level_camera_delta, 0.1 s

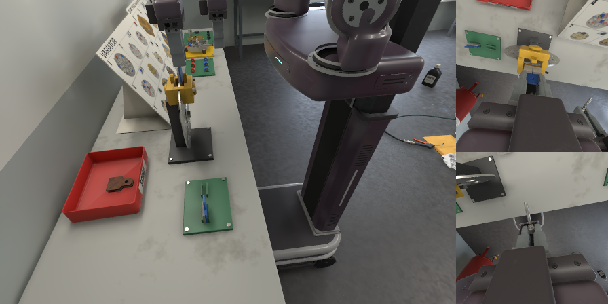R -37 242 743, 0 100 0, -10 0 100, 12. L -123 212 558, 1 100 0, -10 0 99, 23. Base. Camera 1303, -3 68 73, 100 4 0

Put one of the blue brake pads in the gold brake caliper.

R500500500500500500488 L500504500500500500477 B500500500
